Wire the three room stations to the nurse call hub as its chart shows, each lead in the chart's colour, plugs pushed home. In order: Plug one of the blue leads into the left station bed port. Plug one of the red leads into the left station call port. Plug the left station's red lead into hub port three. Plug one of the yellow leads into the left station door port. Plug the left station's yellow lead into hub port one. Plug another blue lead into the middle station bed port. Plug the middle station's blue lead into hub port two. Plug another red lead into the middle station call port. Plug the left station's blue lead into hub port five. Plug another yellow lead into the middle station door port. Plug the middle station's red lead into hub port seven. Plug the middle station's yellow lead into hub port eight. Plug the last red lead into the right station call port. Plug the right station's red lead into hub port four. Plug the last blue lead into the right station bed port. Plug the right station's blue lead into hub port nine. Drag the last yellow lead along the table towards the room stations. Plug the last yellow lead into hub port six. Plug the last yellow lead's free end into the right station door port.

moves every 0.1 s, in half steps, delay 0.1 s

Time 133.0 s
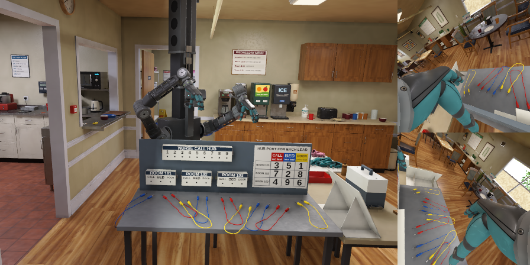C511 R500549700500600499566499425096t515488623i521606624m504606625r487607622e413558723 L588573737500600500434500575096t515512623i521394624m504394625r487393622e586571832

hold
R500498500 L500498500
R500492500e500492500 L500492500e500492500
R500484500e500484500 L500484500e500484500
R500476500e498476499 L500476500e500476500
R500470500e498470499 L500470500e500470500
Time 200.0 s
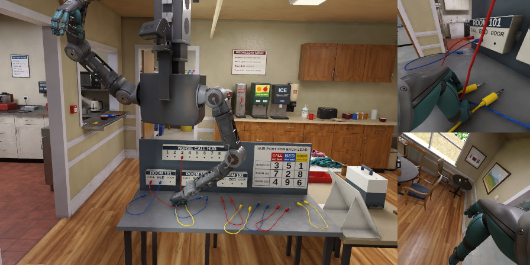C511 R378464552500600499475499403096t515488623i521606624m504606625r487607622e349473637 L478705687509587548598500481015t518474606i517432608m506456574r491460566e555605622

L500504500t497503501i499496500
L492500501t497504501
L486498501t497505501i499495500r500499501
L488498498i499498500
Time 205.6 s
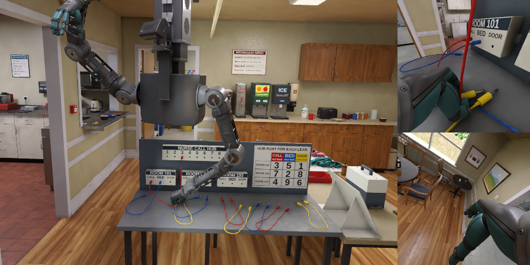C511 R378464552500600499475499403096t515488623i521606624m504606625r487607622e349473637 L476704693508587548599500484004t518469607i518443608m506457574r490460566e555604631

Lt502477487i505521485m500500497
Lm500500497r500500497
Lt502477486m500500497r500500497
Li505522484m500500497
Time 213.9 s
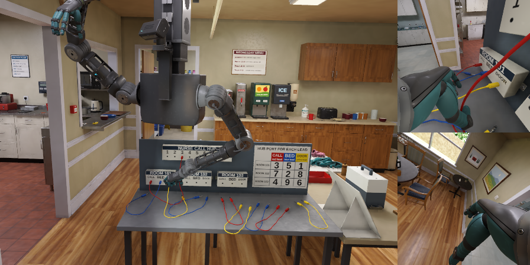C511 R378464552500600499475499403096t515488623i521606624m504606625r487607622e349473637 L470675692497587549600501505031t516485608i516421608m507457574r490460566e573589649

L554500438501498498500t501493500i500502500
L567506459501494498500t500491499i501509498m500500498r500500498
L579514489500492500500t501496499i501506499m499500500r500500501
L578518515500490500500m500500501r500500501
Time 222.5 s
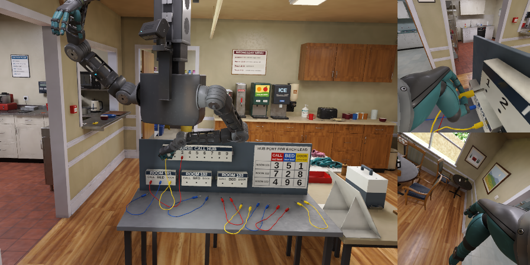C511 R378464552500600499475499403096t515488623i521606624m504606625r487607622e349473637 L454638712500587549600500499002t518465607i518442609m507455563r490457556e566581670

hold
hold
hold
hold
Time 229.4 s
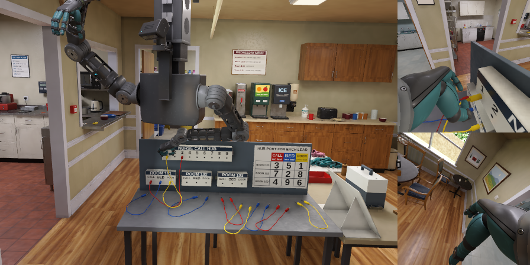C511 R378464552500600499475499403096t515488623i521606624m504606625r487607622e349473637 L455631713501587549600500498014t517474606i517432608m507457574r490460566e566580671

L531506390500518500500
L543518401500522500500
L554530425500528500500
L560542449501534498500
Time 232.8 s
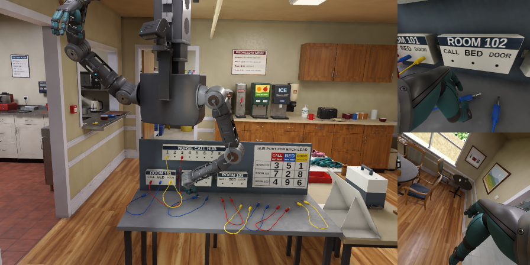C511 R378464552500600499475499403096t515488623i521606624m504606625r487607622e349473637 L503697707544586525551500414014t517474606i517432608m506457574r490460566e555603636

L497532510
L499526502
L500522500
L500514500
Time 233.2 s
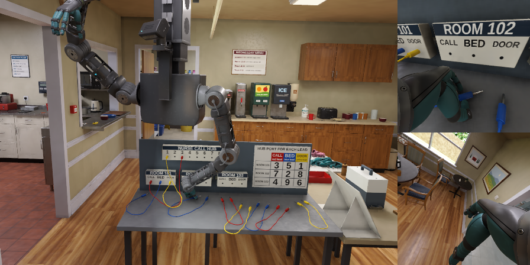C511 R378464552500600499475499403096t515488623i521606624m504606625r487607622e349473637 L502704709544586525551500414014t517474606i517432608m506457574r490460566e548605639

L500506500
hold
hold
Lt500498500i500502500
L500500500t500493498i501507498m500500498r500500498
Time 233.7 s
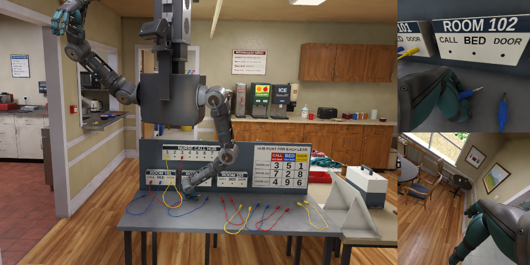C511 R378464552500600499475499403096t515488623i521606624m504606625r487607622e349473637 L502705709543587525551500414014t518474606i518432607m507457574r490460566e547605639

Lt501485495i502513494m500500497r500500497
Lt502479490i504519489m500500497
Lt502481491i503516491m500500497r500500497
Lt501487495i502512495m500500497r500500497
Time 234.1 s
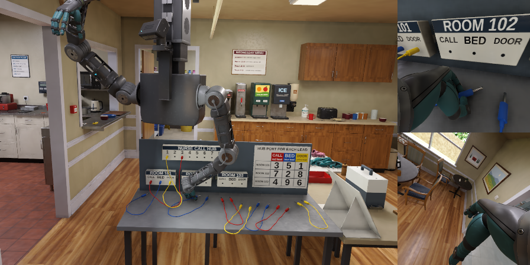C511 R378464552500600499475499403096t515488623i521606624m504606625r487607622e349473637 L502705709543587525551500414002t518466604i518440605m507457572r490460563e547605639

Lt501492497i502509497m500500497
Lt501497498i501506498m500500497r500499497
Lt501494496i502508496m500500497
L503500500t501496497i501506497m500500497r500499497
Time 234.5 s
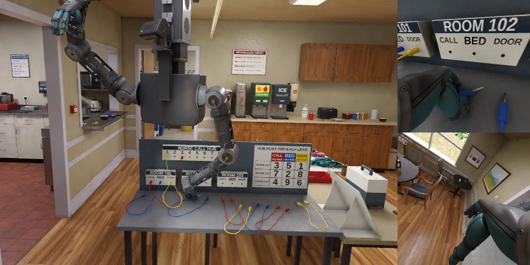C511 R378464552500600499475499403096t515488623i521606624m504606625r487607622e349473637 L502704709543587525551500414001t518465605i519440606m507457568r490460560e547605639

Lt500492497i501509497m500500497
L501496498t501492497r500499498
L500482497t501491497m500499498
L501464493
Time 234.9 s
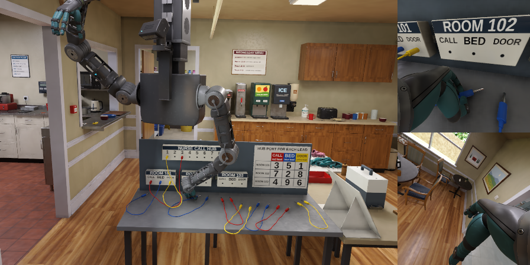C511 R378464552500600499475499403096t515488623i521606624m504606625r487607622e349473637 L502704709543586525551500414001t518465605i518441607m507456564r490458557e548605639

L503448484
L506438474
L505430465
L505428465500498500500t501489494i502511493r500499499
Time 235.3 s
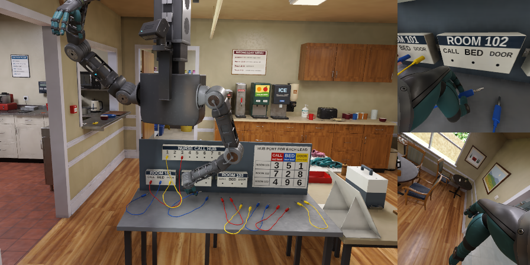C511 R378464552500600499475499403096t515488623i521606624m504606625r487607622e349473637 L503695706543587525551500414002t518465605i518441607m507455563r490458556e555603636

L515434466500490500500t502487493i503513492
L529444464500478500500t502484491i503515490
L543452460501468498500t502482490i503517489
L546458460501464498500t503480488i502519487
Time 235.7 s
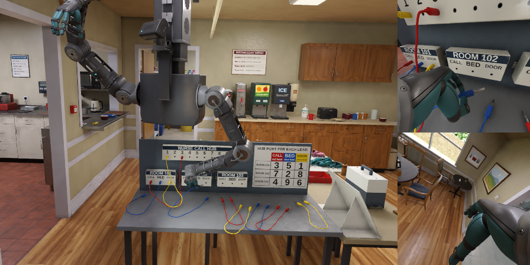C511 R378464552500600499475499403096t515488623i521606624m504606625r487607622e349473637 L506681699541587528557500418001t518465606i521441607m507455563r490457555e568598631

L545462462500462500500t503480487i502519486
L541466469500462500500
L530476476500462500500
L517484488500462500500
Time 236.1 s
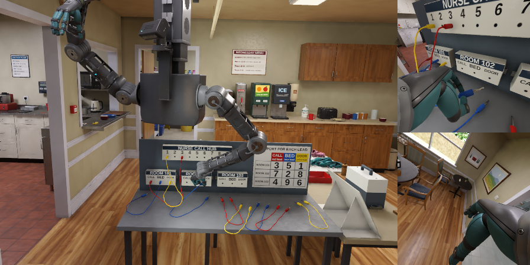C511 R378464552500600499475499403096t515488623i521606624m504606625r487607622e349473637 L514673691532587538577500436001t517464606i519441607m507455563r490457555e585585626

L504494501500460500500t502484490i503516489m500499499
L495502512500460500500t502488494i502513492m500499498r500499499
L484514526500462500500t501492496i501509494
L474522535499462502500
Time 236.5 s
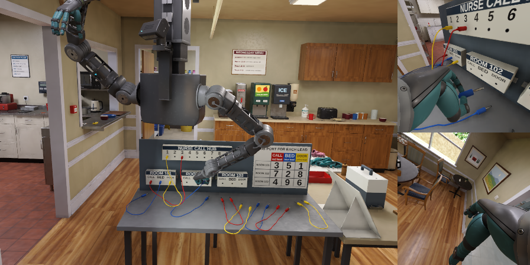C511 R378464552500600499475499403096t515488623i521606624m504606625r487607622e349473637 L516671691521586546591499459002t517464606i518441607m507455562r490457555e591577627

L464528543500462500500t502491495i502510494m500500501r500500501
L462530546500462500500t502488494i503512493
L463532548500464500500t502489494
L471530548499470502500t502488494
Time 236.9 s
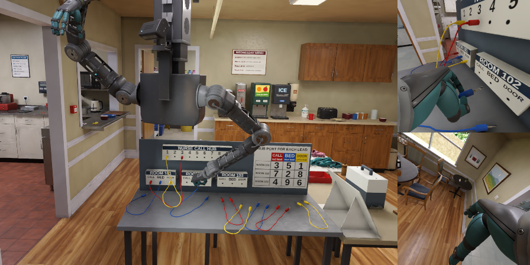C511 R378464552500600499475499403096t515488623i521606624m504606625r487607622e349473637 L509676699508586550599499485002t518465606i519441607m507455562r490456555e589578639

L482528547t502486492i500514490r500501500
L492524545498494499500t502483490i499516489
L497516529t502487493i500513492
L500506513t502492496i502509495r500500499
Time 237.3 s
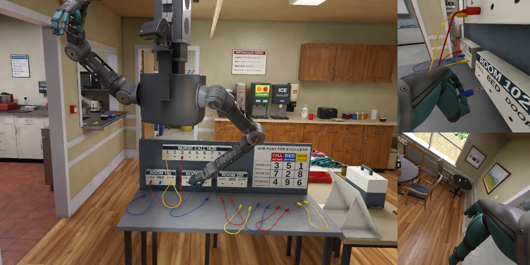C511 R378464552500600499475499403096t515488623i521606624m504606625r487607622e349473637 L504682709501587550600500499002t518465606i518441607m507454562r490457556e583579650

L502502501
hold
Lr500500501
hold
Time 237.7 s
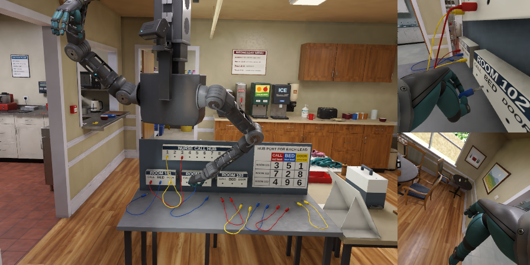C511 R378464552500600499475499403096t515488623i521606624m504606625r487607622e349473637 L504683711501587550600499499002t518465606i519441607m507454562r490457555e582580651

hold
L502506501
L503512505
L503516505
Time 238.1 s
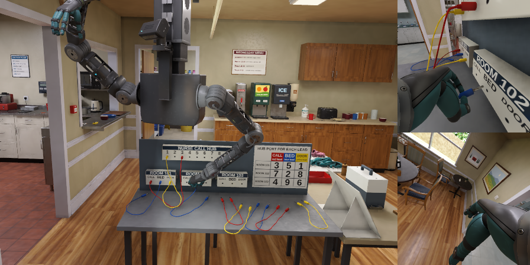C511 R378464552500600499475499403096t515488623i521606624m504606625r487607622e349473637 L504684711501587550600499499002t519465606i519441607m507454562r490457556e582580651

L502516507
L502516507
L502514507
L502508510
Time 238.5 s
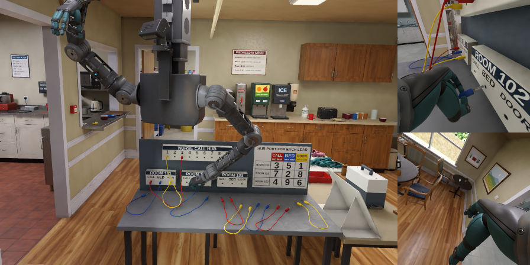C511 R378464552500600499475499403096t515488623i521606624m504606625r487607622e349473637 L505687713501587550600499499002t519465606i519441607m507454562r490457556e580582650

L500504510
L501500511
L501498508
L501492506
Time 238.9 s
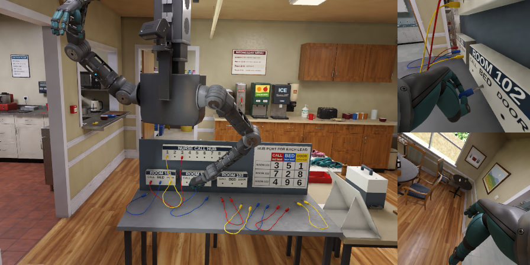C511 R378464552500600499475499403096t515488623i521606624m504606625r487607622e349473637 L505688714501587550600499499002t519465606i519441607m507454562r490457556e579583651

L499488504
L500484503500498500500
L500484503
L502488501
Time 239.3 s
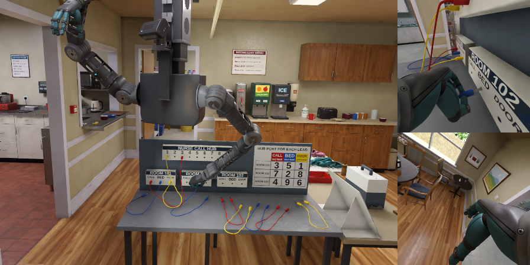C511 R378464552500600499475499403096t515488623i521606624m504606625r487607622e349473637 L505685715501587550600499500002t518465606i519441607m507454562r490457556e580581653

hold
hold
L500500500
hold
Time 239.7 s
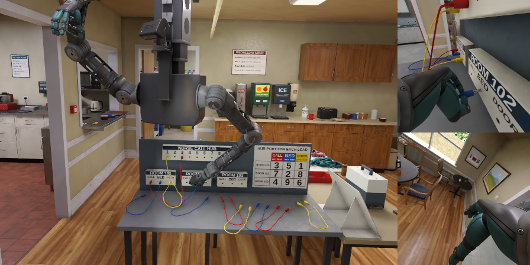C511 R378464552500600499475499403096t515488623i521606624m504606625r487607622e349473637 L505684715501587550600499500002t519465606i519441607m507454562r490457556e581580654

hold
L500498503
L498498506
L498500509
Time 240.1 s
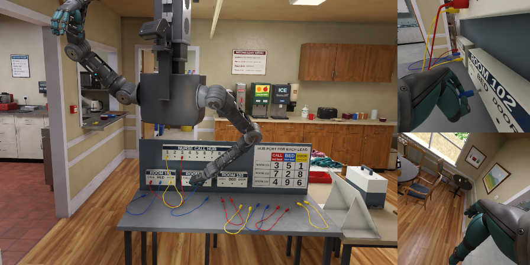C511 R378464552500600499475499403096t515488623i521606624m504606625r487607622e349473637 L505684716501587550600499500002t519465606i519441607m507454562r490457556e581580654

L500500513
L500498516t501491496i502510493
L502496520t501488495i502512492
L502496523t502486493i503514490
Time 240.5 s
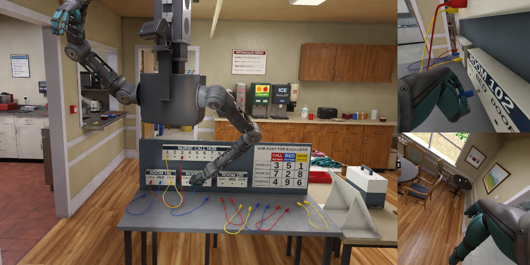C511 R378464551500600499475499403096t515488623i521606624m504606625r487607622e349473637 L505684717501587550600499500002t518465606i519441607m507454562r490457556e580580655

L502498523t503483491i504516489
L502498523t503481490i504518488
L504496527t503479488i504519486
L505496532
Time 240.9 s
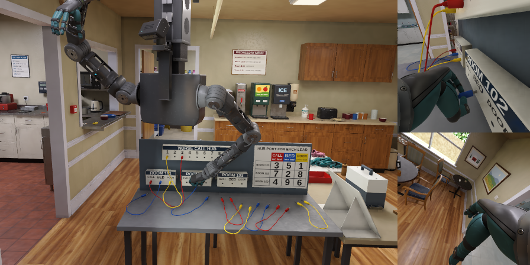C511 R378464551500600499475499403096t515488623i521606624m504606625r487607622e349473637 L505684719500587549600500500002t516465606i518440607m507454562r490457556e580579657

L503496534
L504496537t505480489
L504496537
L504496527
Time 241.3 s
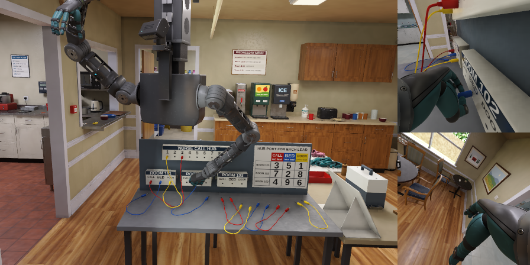C511 R378464551500600499475499403096t515488623i521606624m504606625r487607622e349473637 L505684722500587549600500500002t515464605i519440607m507454562r490457556e579579658

hold
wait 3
L502498510t504490496i502511494
L500500500t500501500i500501500
L500502497t500502501i500498500
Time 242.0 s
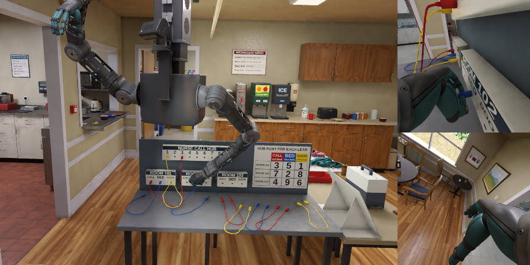C511 R378464551500600499475499403096t515488623i521606624m504606625r487607622e349473637 L505684722500587549600500500002t515464605i519440607m507454562r490457556e579579659

L500502497t499504501i499496500
L500502497t499504501i499496500
hold
Lt501502500i499498500m500501504r500501503
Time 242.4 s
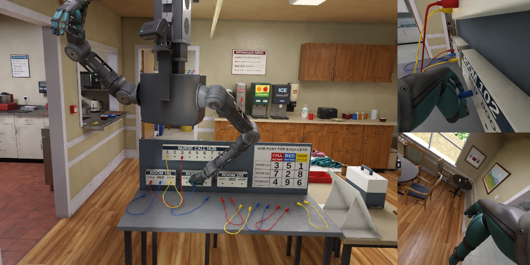C511 R378464552500600499475499403096t515488623i521606624m504606625r487607622e349473637 L505685721501587550600499500007t515468606i519437607m507454562r490457556e579580658

Lt502502499m500502507r500503506
Lt502501500m500502507r500503507
L500496497t502501500m500501507r500501506
L498494496m500500505r500500504
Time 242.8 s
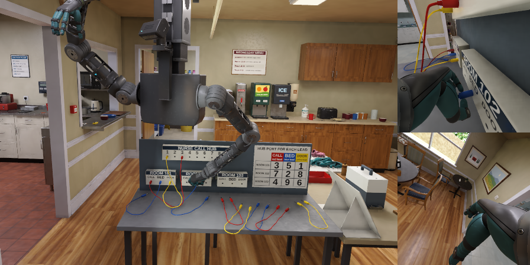C511 R378464552500600499475499403096t515488623i521606624m504606625r487607622e349473637 L505685721501587550600499500010t516471606i518435607m507457569r490460561e579580657

L501486493r500500503
L500478487t500503500i499497500
L505468475500502500500m500500501
L509466461500504500500
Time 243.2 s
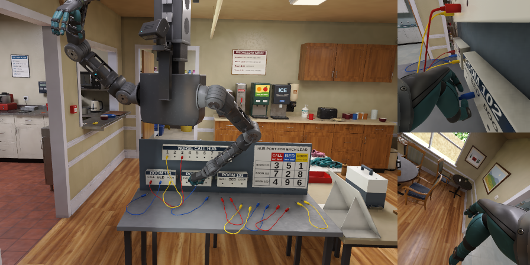C511 R378464552500600499475499403096t515488623i521606624m504606625r487607622e349473637 L505682720501587550600499500011t517472606i518434607m507457573r490460566e581578658

L527482442499514502500
L543508429499524502500
L548536428499528502500
L545552439502526501500
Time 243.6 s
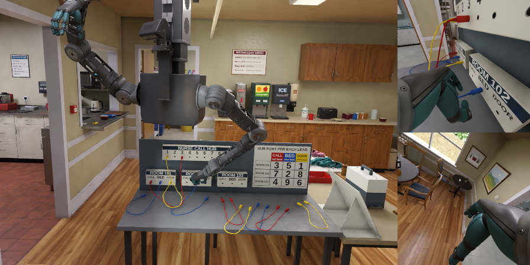C511 R378464552500600499475499403096t515488623i521606624m504606625r487607622e349473637 L510678709505587549600500490014t517474606i517432607m507457574r490460566e587577647

L540564448502522501500
L538566451500520500500
L524546468
L511522486500506500500
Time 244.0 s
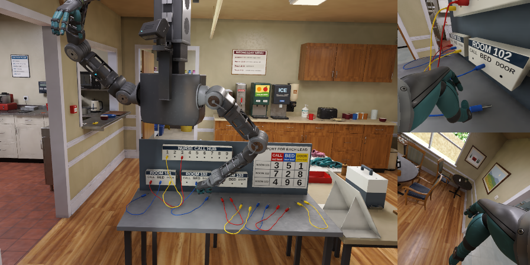C511 R378464552500600499475499403096t515488623i521606624m504606625r487607622e349473637 L519690697512587548597501474014t517474606i517432607m507457574r490460566e583587624

L503504500
hold
hold
hold
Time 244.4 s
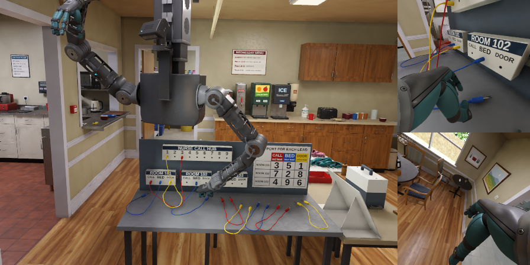C511 R378464552500600499475499403096t515488623i521606624m504606625r487607622e349473637 L520693695513587547596501472014t517474606i517432607m507457574r490460566e581589619

hold
hold
L505514519501506498500
L509530536501510498500
L507536539500512500500
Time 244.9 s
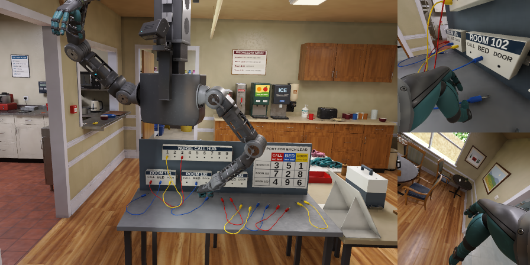C511 R378464552500600499475499403096t515488623i521606624m504606625r487607622e349473637 L521696699515587547595500469015t517474606i517432607m507457574r490460566e578591620

L506534531498510499500
L505528519
L503522513500502500500
L502522504
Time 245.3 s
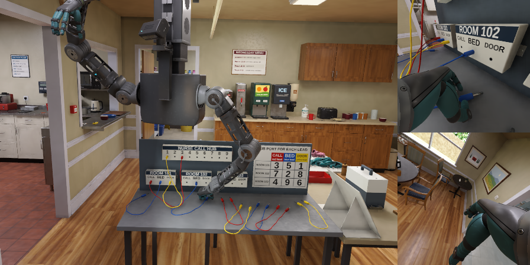C511 R378464552500600499475499403096t515488623i521606624m504606625r487607622e349473637 L522701704518587546593500464015t517474606i517432607m507457574r490460566e573595621

L502520501
L502514501
hold
L501502498
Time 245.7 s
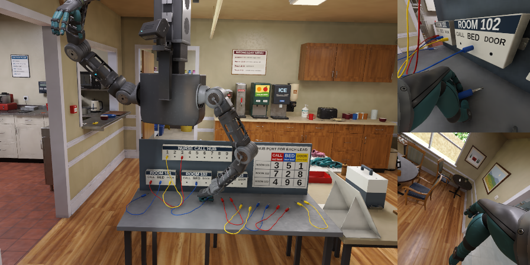C511 R378464552500600499475499403096t515488623i521606624m504606625r487607622e349473637 L522704704517587546593500464014t517474606i517432607m507457574r490460566e568598620

Lm499500501
Lt500500501
hold
Lt500496499i501504499m500500499r500500499
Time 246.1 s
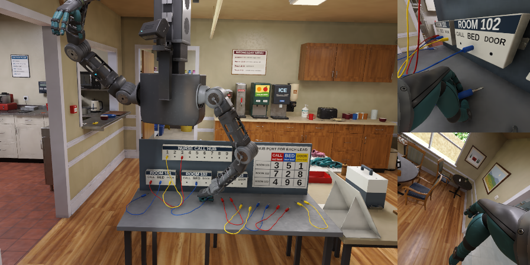C511 R378464552500600499475499403096t515488623i521606624m504606625r487607622e349473637 L522704704518587546593500464014t517474606i517432607m506457574r490460566e568598620

L501500498t500491497i501508497m501500497r500500497
Lt501485495i503514494
L500498500t502480491i503518490m500500497r500500497
Lt502485494i503513494m500500497r500500497
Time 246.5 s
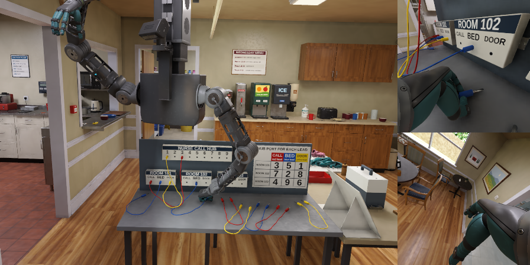C511 R378464552500600499475499403096t515488623i521606624m504606625r487607622e349473637 L522704704518587546593500464002t518465604i521439605m507457571r490460563e568598620

Lt501489495i500511495m500500497
Lt501493496i495507497m500500497r500500497
Lt502494496i494505498m500500497r500499497
Lt502495496m500500497
